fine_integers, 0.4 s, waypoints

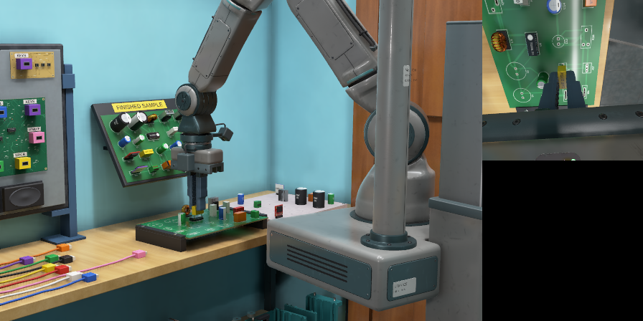R 436 207 67, -1 -1 -100, -95 -30 1, 10. Base. Camera -937 1014 407, 82 -55 -15, -56 -83 0
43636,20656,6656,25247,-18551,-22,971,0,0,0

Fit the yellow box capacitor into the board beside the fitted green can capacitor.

43438,21362,5237,24751,-19205,-24,36,15,1,3
